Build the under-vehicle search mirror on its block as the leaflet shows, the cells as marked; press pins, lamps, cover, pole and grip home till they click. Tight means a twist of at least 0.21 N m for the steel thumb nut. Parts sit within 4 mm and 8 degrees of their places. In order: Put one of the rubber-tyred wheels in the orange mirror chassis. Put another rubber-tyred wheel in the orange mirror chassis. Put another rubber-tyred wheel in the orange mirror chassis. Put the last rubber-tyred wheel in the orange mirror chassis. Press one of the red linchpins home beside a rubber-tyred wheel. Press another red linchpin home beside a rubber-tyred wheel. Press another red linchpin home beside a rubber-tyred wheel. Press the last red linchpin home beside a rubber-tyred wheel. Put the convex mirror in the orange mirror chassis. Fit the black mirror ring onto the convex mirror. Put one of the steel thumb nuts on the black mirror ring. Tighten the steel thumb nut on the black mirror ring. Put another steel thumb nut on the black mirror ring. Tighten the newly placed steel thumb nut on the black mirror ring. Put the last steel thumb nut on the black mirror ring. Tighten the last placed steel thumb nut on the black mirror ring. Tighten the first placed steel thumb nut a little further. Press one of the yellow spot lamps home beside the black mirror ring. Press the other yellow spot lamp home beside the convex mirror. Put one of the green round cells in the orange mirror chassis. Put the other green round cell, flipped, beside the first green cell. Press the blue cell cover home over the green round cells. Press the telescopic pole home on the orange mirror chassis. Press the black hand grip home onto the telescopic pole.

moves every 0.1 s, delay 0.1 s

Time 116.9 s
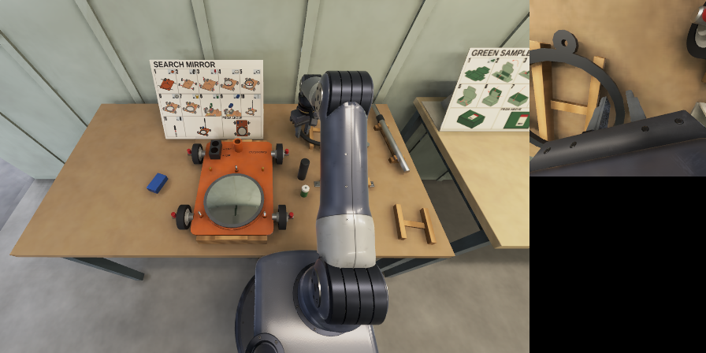C557 R539676412500600499410500456027e539573340 E500557

hold
hold
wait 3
R500485498
R498469495500498500500
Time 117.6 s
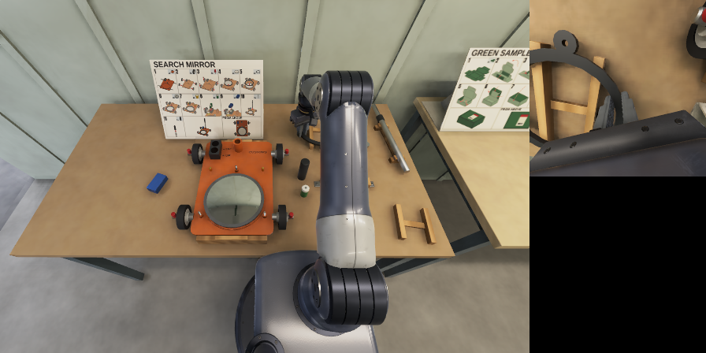C557 R539676412500600499410500456017e539573340 E500557

R491459483500494500500
R481458469500490499500
R474463457500487499500
R470473450499485500500
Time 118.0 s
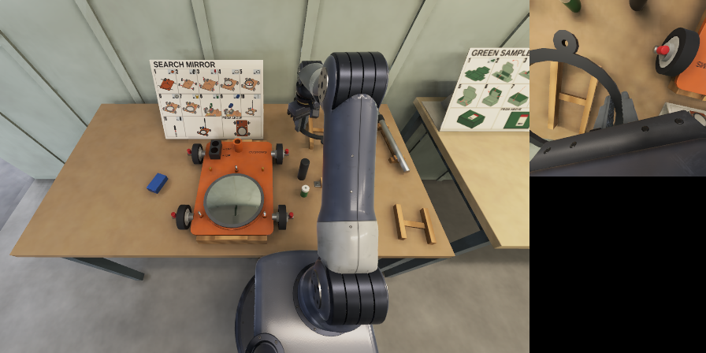C557 R533659403501600500416500446017e537560332 E500557

R468480446499484500500
R467484445500484500500
R466488443500483500500
R466491444499483500500
